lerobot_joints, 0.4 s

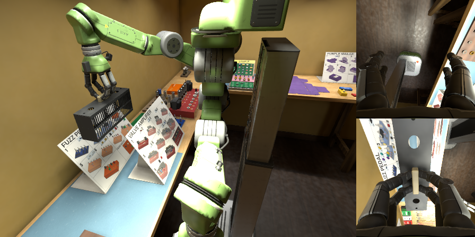R joints -47 67 42 8 111 158 -22, 491 238 447, 0 0 -100, -100 1 0, 7, tips 18 -12 145, 18 11 145, -18 11 145, -18 -12 145. L joints 96 -28 86 57 117 152 -152, 46 576 202, 0 0 -100, 99 12 0, 126, tips 18 74 147, 18 -74 147, -18 -74 147, -18 74 147. Torso joints 845. Base. Camera 13 778 722, 28 -81 -51, -95 -30 -4
{"right_j1.pos": -46.5, "right_j2.pos": 67.4, "right_j3.pos": 41.8, "right_j4.pos": 7.7, "right_j5.pos": 110.8, "right_j6.pos": 158.5, "right_j7.pos": -22.0, "right_grip.pos": 5, "right_thumb_x.pos": 18.5, "right_thumb_y.pos": -11.9, "right_thumb_z.pos": 144.6, "right_index_x.pos": 18.4, "right_index_y.pos": 11.0, "right_index_z.pos": 145.0, "right_middle_x.pos": -18.4, "right_middle_y.pos": 11.1, "right_middle_z.pos": 145.1, "right_ring_x.pos": -18.4, "right_ring_y.pos": -11.8, "right_ring_z.pos": 144.9, "left_j1.pos": 95.8, "left_j2.pos": -28.3, "left_j3.pos": 86.0, "left_j4.pos": 56.6, "left_j5.pos": 117.0, "left_j6.pos": 151.7, "left_j7.pos": -152.3, "left_grip.pos": 100, "left_thumb_x.pos": 18.4, "left_thumb_y.pos": 74.0, "left_thumb_z.pos": 146.6, "left_index_x.pos": 18.4, "left_index_y.pos": -74.1, "left_index_z.pos": 146.5, "left_middle_x.pos": -18.4, "left_middle_y.pos": -74.1, "left_middle_z.pos": 146.5, "left_ring_x.pos": -18.4, "left_ring_y.pos": 74.1, "left_ring_z.pos": 146.5, "t1.pos": 844.5, "forward.pos": 0.0, "left.pos": 0.0, "turn_left.pos": 0.0}

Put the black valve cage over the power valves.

{"right_j1.pos": -46.5, "right_j2.pos": 67.8, "right_j3.pos": 41.3, "right_j4.pos": 7.7, "right_j5.pos": 110.9, "right_j6.pos": 158.4, "right_j7.pos": -22.0, "right_grip.pos": 0, "right_thumb_x.pos": 18.4, "right_thumb_y.pos": 17.5, "right_thumb_z.pos": 126.1, "right_index_x.pos": 18.4, "right_index_y.pos": -32.0, "right_index_z.pos": 111.1, "right_middle_x.pos": -18.4, "right_middle_y.pos": -31.8, "right_middle_z.pos": 111.2, "right_ring_x.pos": -18.4, "right_ring_y.pos": 31.2, "right_ring_z.pos": 111.9, "left_j1.pos": 95.7, "left_j2.pos": -28.1, "left_j3.pos": 85.8, "left_j4.pos": 56.6, "left_j5.pos": 117.0, "left_j6.pos": 151.6, "left_j7.pos": -152.1, "left_grip.pos": 100, "left_thumb_x.pos": 18.4, "left_thumb_y.pos": 74.0, "left_thumb_z.pos": 146.6, "left_index_x.pos": 18.4, "left_index_y.pos": -74.1, "left_index_z.pos": 146.5, "left_middle_x.pos": -18.4, "left_middle_y.pos": -74.1, "left_middle_z.pos": 146.5, "left_ring_x.pos": -18.4, "left_ring_y.pos": 74.1, "left_ring_z.pos": 146.5, "t1.pos": 844.7, "forward.pos": -40.1, "left.pos": -115.7, "turn_left.pos": 0.0}
